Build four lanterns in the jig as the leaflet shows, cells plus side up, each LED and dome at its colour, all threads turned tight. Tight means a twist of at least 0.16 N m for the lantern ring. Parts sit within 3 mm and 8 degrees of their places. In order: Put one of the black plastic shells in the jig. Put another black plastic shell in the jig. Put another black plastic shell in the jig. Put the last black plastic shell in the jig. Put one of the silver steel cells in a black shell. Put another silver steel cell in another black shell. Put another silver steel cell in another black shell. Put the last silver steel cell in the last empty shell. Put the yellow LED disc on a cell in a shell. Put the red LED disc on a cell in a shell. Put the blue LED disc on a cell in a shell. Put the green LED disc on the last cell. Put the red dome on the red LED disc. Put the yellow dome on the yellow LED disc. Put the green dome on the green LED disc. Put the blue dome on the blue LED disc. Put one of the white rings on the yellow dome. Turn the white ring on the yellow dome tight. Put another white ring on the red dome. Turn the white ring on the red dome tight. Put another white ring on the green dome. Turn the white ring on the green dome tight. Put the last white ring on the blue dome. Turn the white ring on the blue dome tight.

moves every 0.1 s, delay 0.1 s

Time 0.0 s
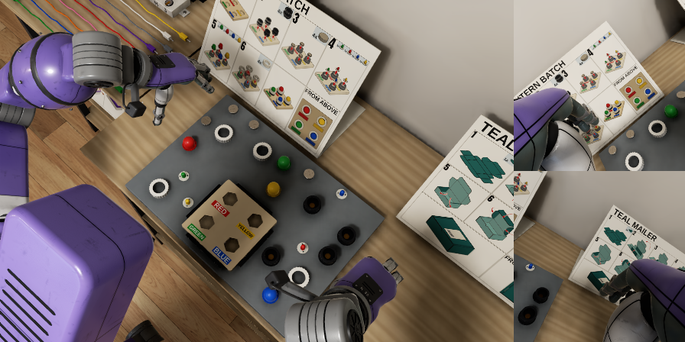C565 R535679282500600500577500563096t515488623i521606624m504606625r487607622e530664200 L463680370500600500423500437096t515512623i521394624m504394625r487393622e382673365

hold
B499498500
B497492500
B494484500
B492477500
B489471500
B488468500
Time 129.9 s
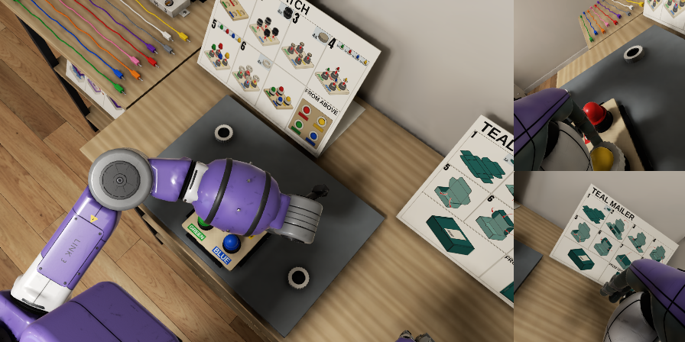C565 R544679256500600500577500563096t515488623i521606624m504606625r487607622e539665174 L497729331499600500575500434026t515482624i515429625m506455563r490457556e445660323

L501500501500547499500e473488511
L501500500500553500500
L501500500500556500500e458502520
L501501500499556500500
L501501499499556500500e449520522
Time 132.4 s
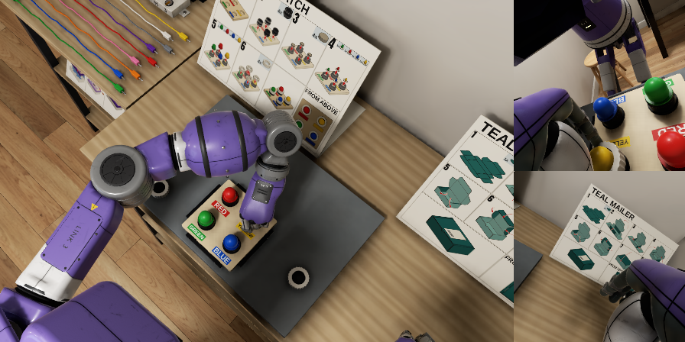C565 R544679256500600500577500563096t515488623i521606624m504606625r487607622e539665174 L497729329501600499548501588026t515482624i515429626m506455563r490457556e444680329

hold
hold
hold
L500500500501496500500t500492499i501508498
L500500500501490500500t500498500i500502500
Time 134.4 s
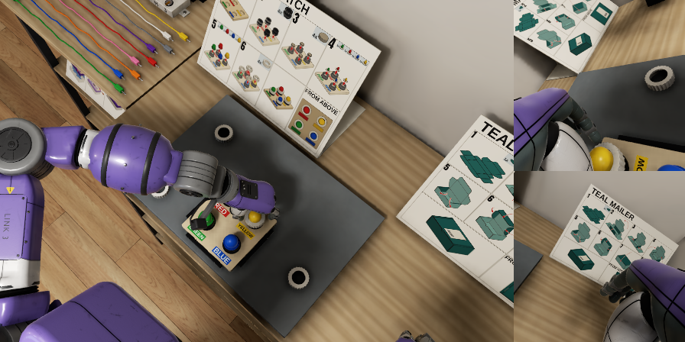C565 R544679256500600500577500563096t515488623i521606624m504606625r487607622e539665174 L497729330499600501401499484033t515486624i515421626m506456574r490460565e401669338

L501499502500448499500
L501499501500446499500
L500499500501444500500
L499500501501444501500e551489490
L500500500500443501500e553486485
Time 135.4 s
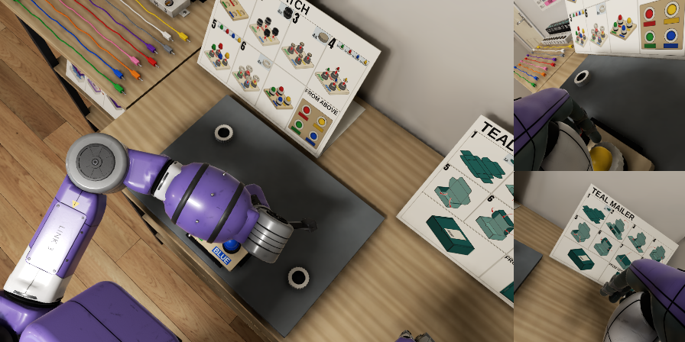C565 R544679256500600500577500563096t515488623i521606624m504606625r487607622e539665174 L497729331500600500552500415033t515486624i515421626m506456574r490460565e442662326

L500499499500491501500
hold
hold
Lt500495500i500505500
hold
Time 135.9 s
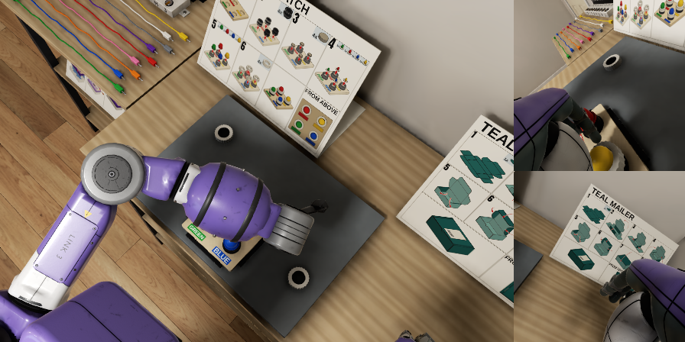C565 R544679256500600500577500563096t515488623i521606624m504606625r487607622e539665174 L497729330499600500564501424031t515485624i515422626m506456574r490460565e443662325

Lt500495500i500506500
Lt500496500i500506500
Lt500501500i500502500
Lt500496500i500505499
Lt500491499i501510498m500500497r500500497
Lt500488498i501512498
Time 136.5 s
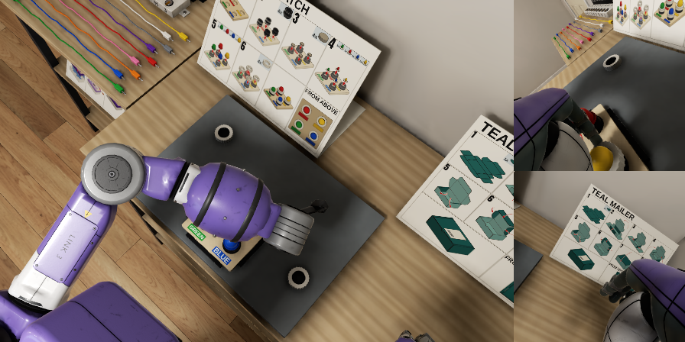C565 R544679256500600500577500563096t515488623i521606624m504606625r487607622e539665174 L497729330499600500564501423025t515482625i515427626m507456574r490460565e443662325

L500500500500504500500t501489498i501511498m500500497r500500497
L500500500500515500500t501487498i501513498m500500497r500500497
L500500500500528499500m500500497
L500500500500541499500m500500497r500500497e473491511
L500501500499549500500
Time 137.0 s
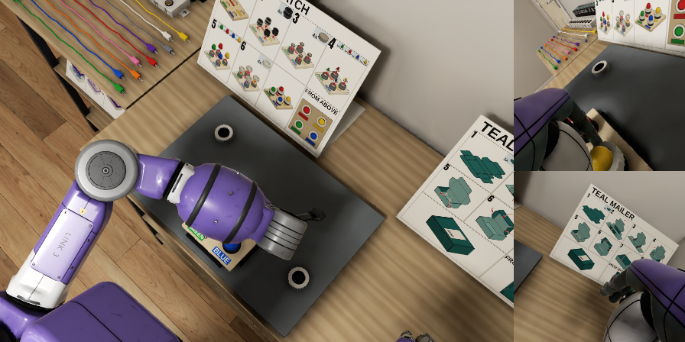C565 R544679256500600500577500563096t515488623i521606624m504606625r487607622e539665174 L497729330500600501541500409024t515480624i514427626m507456568r490460560e437660328

L500501500499553500500t500488498i502513497m500500497r500499497
L500501500500553500500e452512520
L500500500500552500500m500500497
L500500500500552500500m500499498r500499499
L500500500499551499500e453512509
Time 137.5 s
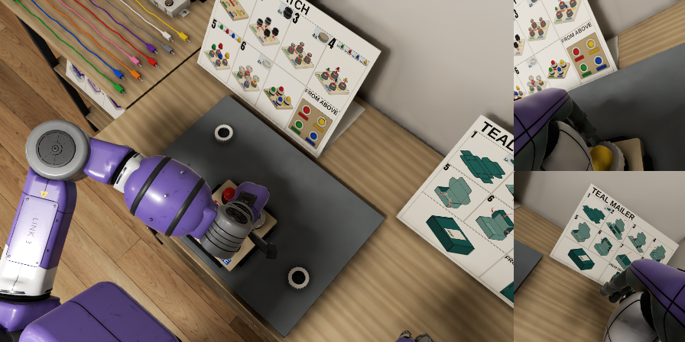C565 R544679256500600500577500563096t515488623i521606624m504606625r487607622e539665174 L497729330499600501450500413024t516481624i514428625m507456564r490459557e414664336

L500501500499551499500
L500501500499548499500
L500501500499545500500
L500500500499543500500e489507501
L500500500499541500500
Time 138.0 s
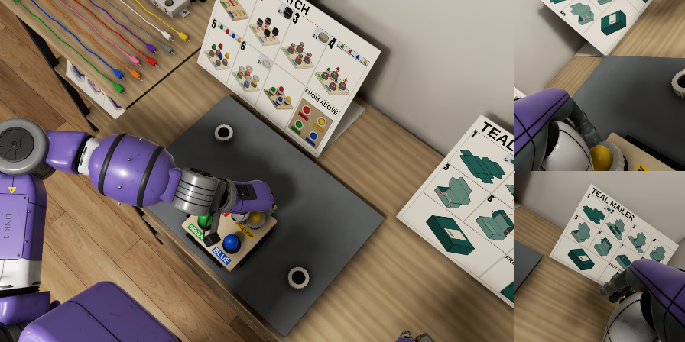C565 R544679256500600500577500563096t515488623i521606624m504606625r487607622e539665174 L497729330499600501402500482024t516481624i514428625m507455563r490458556e400669338

L500500501499540499500e504509502
L500501501500542499500
L500501500500544500500t499488498m500500499r500499499
L500501500500548500500
L500501500500551500500e539511500
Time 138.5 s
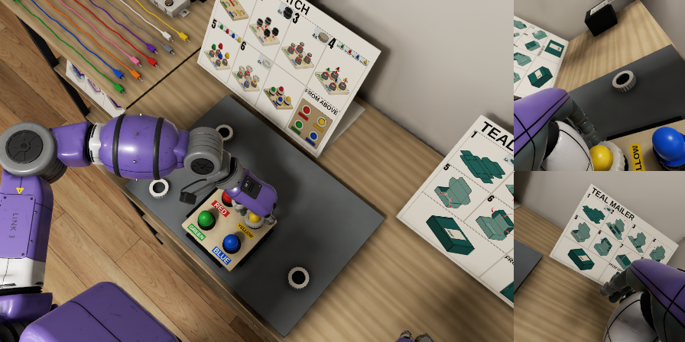C565 R544679255500600500577500563096t515488623i521606624m504606625r487607622e539665174 L497729330500600500416500554024t515481624i514428625m507455563r490457556e407676339

L500501500500553500500
L500500500500554500500
L500501500500553501500e554505487
L500501500501552501500
L500500500502553501500e551499479
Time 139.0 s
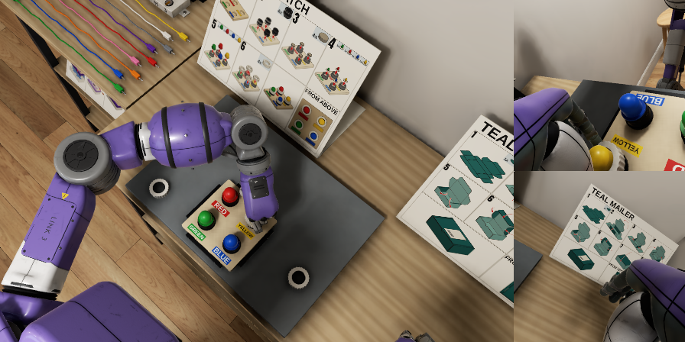C565 R544680256500600500577500563096t515488623i521606624m504606625r487607622e539666174 L497730330501600499495501600024t515481624i514428625m507455562r490457555e432680335

L500500500501550501500
L500501500501534501500
L500501500501515501500
hold
Lt498488498
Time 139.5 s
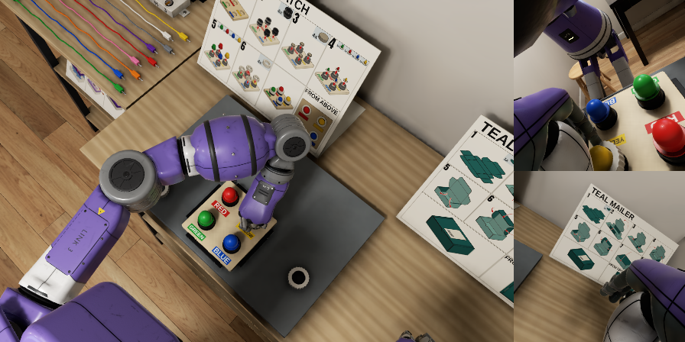C565 R544679256500600500577500563096t515488623i521606624m504606625r487607622e539665174 L497729330501600499551501586025t515481625i515428625m507455562r490457555e444680329

Lt498490498i502510498
L500500500501497500500t500496500i501504500
L500500500501492500500t501500500i500499500
L500500500500482500500t501501500e486497507
L500501500500471500500t500502500i499499500
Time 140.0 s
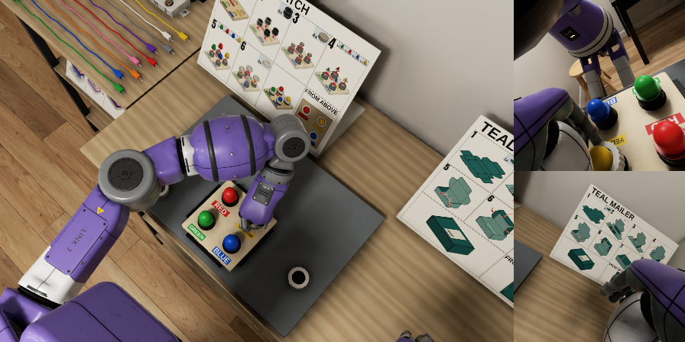C565 R544679256500600500577500563096t515488623i521606624m504606625r487607622e539665174 L497729330500600500544500590027t515482625i515426626m507455562r490457555e442679330

L500500501500460500500t500502500i500498500
L500500501500453500500t500505500i500494500m500500501r500501501e457501518
L500500501499449499500t500503500i500495500m500501506r500501505
L499500500499447499500t500501500i500497500m500500507r500501505e446494514
L499499500500447499500m500500506r500501505
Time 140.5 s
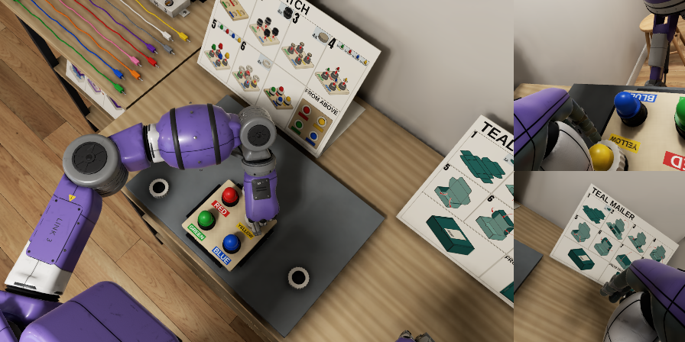C565 R544679256500600500577500563096t515488623i521606624m504606625r487607622e539665174 L497730330500600500468500595033t515486625i515421626m507456566r490458559e420679338

L500499500500449499500m500500506r500501505
L500500500500450499500r500501505e460488501
L500500500500452499500
L500499500500454498500
L500499499500458498500m500500501
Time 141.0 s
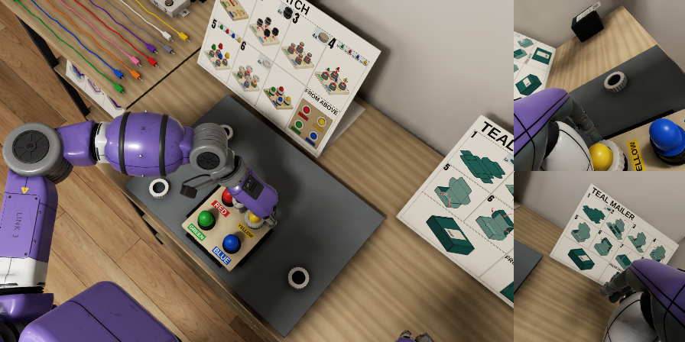C565 R544679256500600500577500563096t515488623i521606624m504606625r487607622e539665174 L497730330499600501406499534033t515486625i515420626m507456573r490459566e401672339

L500500499500461499500e492491498
L500500500499460500500e499505501
L501500501500458500500e508508502
L501500501500453500500
L501499500501450500500
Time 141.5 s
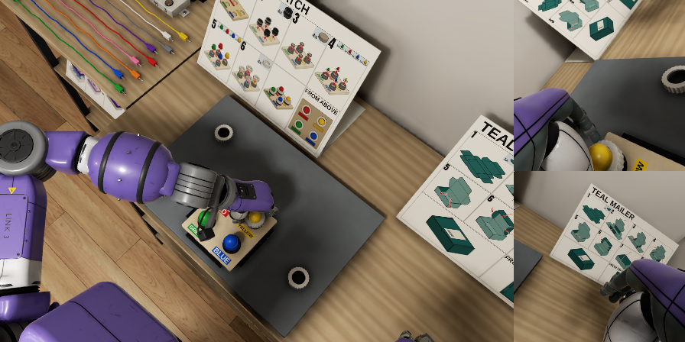C565 R544679256500600500577500563096t515488623i521606624m504606625r487607622e539665174 L497730330500600500408500462033t515486625i515420626m507456574r490459566e403671339

L501499500501448500500
L500500500501447500500e547490493
L500501501500447500500
L500500500500447501500e550489486
L500500500500448501500
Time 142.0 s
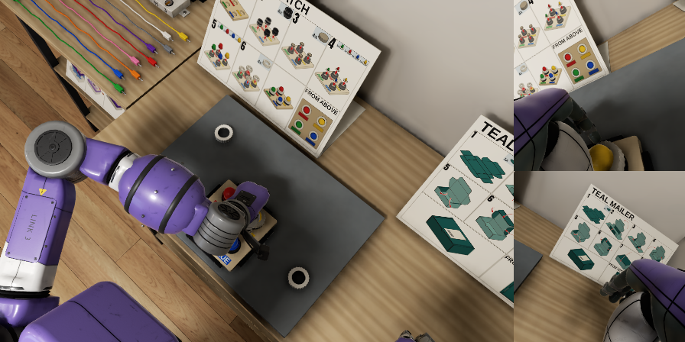C565 R544679256500600500577500563096t515488623i521606624m504606625r487607622e539665174 L497730331501600500476500403033t515486625i515420626m507456574r490459566e424667335

L500499500501447501500e545491481
L499501499500448502500e542488478
L499500499500448502500e538486476
L500500499500460501500e526491482
L500499499500482500500
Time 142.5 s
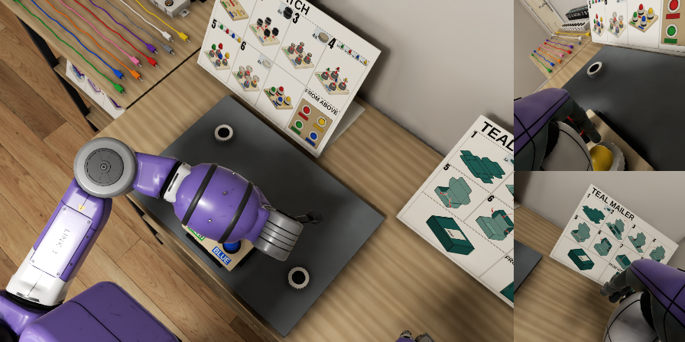C565 R544679256500600500577500563096t515488623i521606624m504606625r487607622e539665174 L497730330499600500563500422033t515486625i515420626m507456574r490459566e444662325

hold
L500500500500500500500
hold
Lt500499500i500501500
Lt500495500i500505500
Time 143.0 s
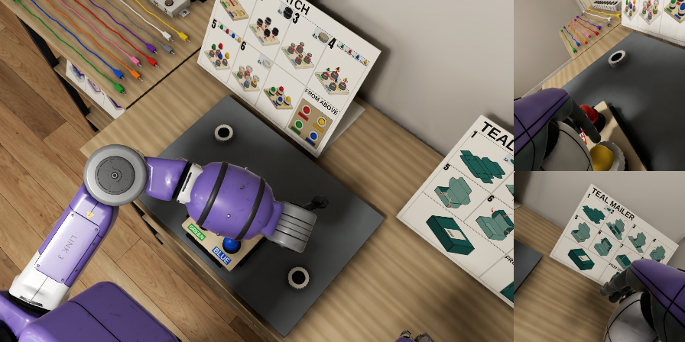C565 R544679256500600500577500563096t515488623i521606624m504606625r487607622e539665174 L497729330500600500570500428033t515486625i515420626m507456574r490459566e444662324

hold
Lt500495500i500506500
Lt500495500i500506500
Lt500500499i500502500
Lt500494499i501507499m500500499
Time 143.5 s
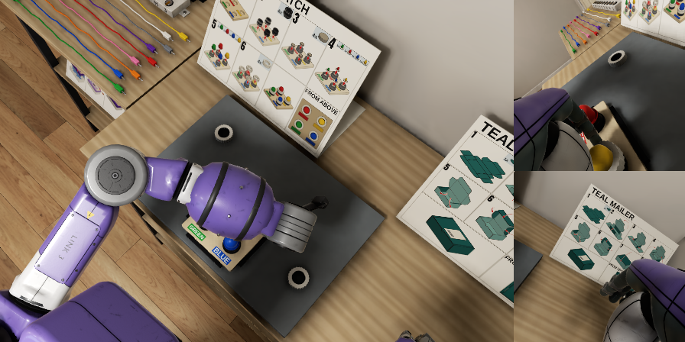C565 R544679256500600500577500563096t515488623i521606624m504606625r487607622e539665174 L497730330500600500569500428026t515482625i515426626m507456574r490459566e444662324

Lt501488498i502513497m500500497r500500497
Lt501483497i502517496
L500500500500507500500m500500497r500500497
L500500500500518500500t501483496i502516496m500500497r500500497
L500500500500532500500m500500497
